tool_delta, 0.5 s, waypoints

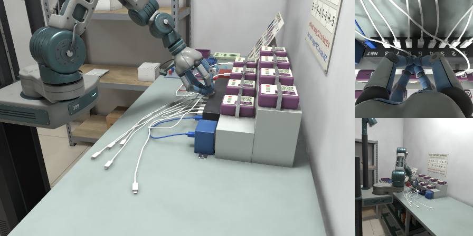R 101 376 1011, 59 79 -14, 71 -43 56, 6, tips 0 -14 156, 14 0 154, 0 11 158, -9 0 158. Base. Camera 1276, 0 44 90, 100 1 0

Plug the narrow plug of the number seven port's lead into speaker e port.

R500500500500500500494t500506502i507500503m500495500r503500499
